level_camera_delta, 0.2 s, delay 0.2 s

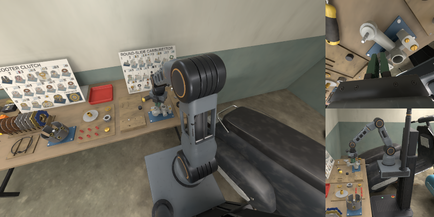R -29 563 457, -4 100 -1, 91 3 -41, 8. Base. Head -17 54. Camera 650, 0 80 59, 100 0 0

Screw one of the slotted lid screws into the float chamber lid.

R500502500500500500510
